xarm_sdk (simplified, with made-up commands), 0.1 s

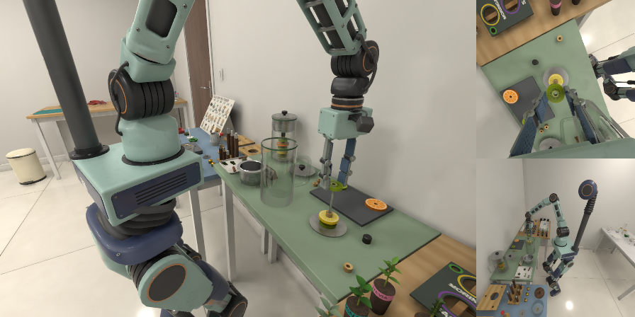R 336 -340 928, 1 0 -100, -87 49 -1, 42. Base. Camera -177 -501 1205, 65 64 -40, 69 -72 -3
arm.set_servo_cartesian([336.2, -340.5, 928.4, -179.3, 0.2, -119.7])
arm.set_gripper_position(256)
base.move(0.0, 0.0, 0.0)

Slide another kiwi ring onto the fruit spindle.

arm.set_servo_cartesian([333.9, -343.3, 921.4, -179.2, 0.1, -119.6])
arm.set_gripper_position(254)
